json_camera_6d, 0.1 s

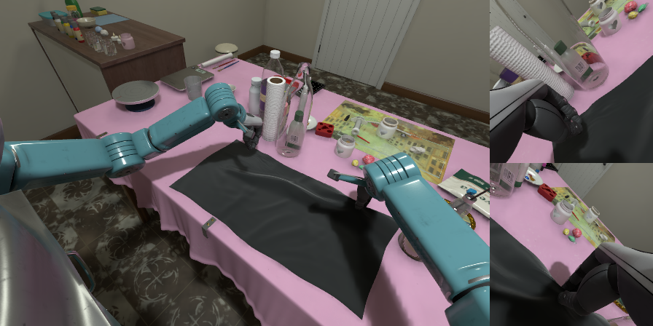R 292 97 601, -1 71 70, 60 -56 57, 0, tips 15 34 124, 17 47 124, 4 44 124. L 17 -54 744, -2 71 71, -60 56 -57, 0, tips 16 -44 124, 21 -55 125, 4 -50 125. Camera 541, 2 -71 -70
{"right": {"position": [0.292, 0.097, 0.601], "rotation": [-0.799, -0.431, 0.419, 0.601, -0.557, 0.573], "gripper": 0.000, "thumb": [0.015, 0.034, 0.124], "index": [0.017, 0.047, 0.124], "middle": [0.004, 0.044, 0.124]}, "left": {"position": [0.017, -0.054, 0.744], "rotation": [0.800, 0.436, -0.412, -0.600, 0.557, -0.574], "gripper": 0.000, "thumb": [0.016, -0.044, 0.124], "index": [0.021, -0.055, 0.125], "middle": [0.004, -0.050, 0.125]}}

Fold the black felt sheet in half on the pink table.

{"right": {"position": [0.297, 0.098, 0.612], "rotation": [-0.799, -0.431, 0.419, 0.601, -0.557, 0.573], "gripper": 0.000, "thumb": [0.017, 0.052, 0.117], "index": [0.020, 0.035, 0.119], "middle": [0.005, 0.040, 0.122]}, "left": {"position": [0.025, -0.054, 0.745], "rotation": [0.800, 0.437, -0.412, -0.600, 0.557, -0.574], "gripper": 0.032, "thumb": [0.015, -0.021, 0.124], "index": [0.021, -0.073, 0.126], "middle": [0.004, -0.071, 0.126]}}
